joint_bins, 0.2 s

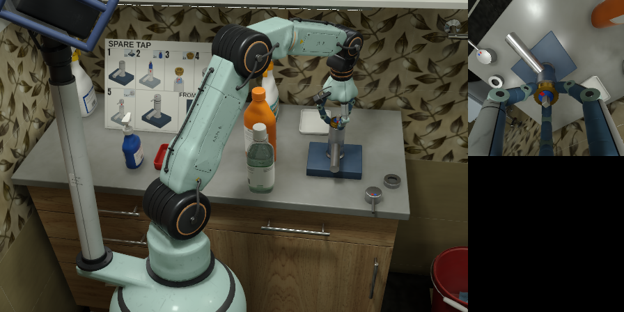R joints 31 25 80 6 66 -62, 466 -278 158, 1 0 -100, 88 48 1, 33, tips 0 -24 146, 22 11 147, -21 13 147. Torso joints 236. Camera -781 -447 1069, 72 28 -64, 32 -94 -6

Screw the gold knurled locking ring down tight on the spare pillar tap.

128 130 125 127 131 215 33 128 128 128 128 128 128 127 127 128 128
